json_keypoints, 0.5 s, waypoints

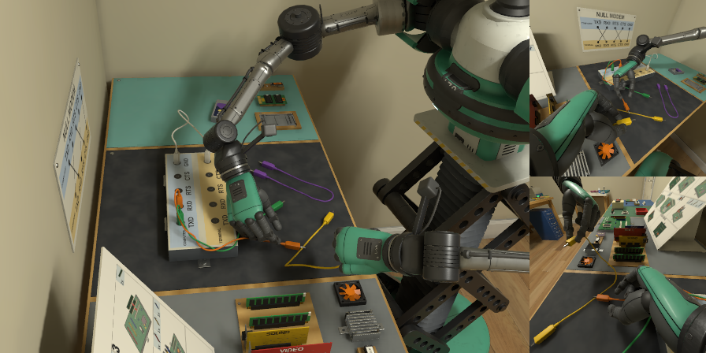R 485 33 860, -54 25 -80, 42 91 0, 12, tips 15 28 125, 15 66 125, 7 43 74, -10 40 66, -22 39 60. L 402 167 937, -32 -60 -73, -89 46 0, 0, tips 17 -36 124, 16 -58 126, 7 -45 63, -10 -43 55, -22 -42 51. Base. Camera 842 733 1629, -33 -71 -63, -93 37 7
{"right": {"points": [549.8, 2.8, 955.8, 477.9, 18.3, 859.7, 491.5, 47.4, 859.5], "thumb": [15.0, 27.6, 124.5], "index": [15.1, 65.9, 125.5], "middle": [6.5, 43.5, 74.4], "ring": [-9.9, 40.1, 66.2], "little": [-21.7, 39.4, 59.7]}, "left": {"points": [439.4, 239.9, 1025.1, 392.6, 172.1, 937.3, 410.5, 162.8, 937.2], "thumb": [17.1, -36.1, 124.4], "index": [15.8, -57.8, 125.5], "middle": [6.9, -44.7, 62.7], "ring": [-10.2, -43.1, 55.5], "little": [-21.7, -41.5, 51.0]}, "base": [0.0, 0.0, 0.000]}

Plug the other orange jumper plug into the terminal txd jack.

{"right": {"points": [536.0, 29.8, 940.0, 462.3, 35.6, 844.1, 472.1, 66.8, 844.0], "thumb": [14.7, 27.1, 124.9], "index": [14.9, 66.4, 125.5], "middle": [6.6, 43.4, 73.6], "ring": [-10.0, 39.9, 65.9], "little": [-21.6, 39.4, 59.8]}, "left": {"points": [439.4, 239.8, 1025.1, 392.6, 172.0, 937.3, 410.4, 162.8, 937.2], "thumb": [17.6, -48.2, 120.5], "index": [18.1, -44.4, 121.0], "middle": [6.8, -44.8, 63.1], "ring": [-10.5, -43.1, 55.4], "little": [-21.0, -40.8, 51.8]}}
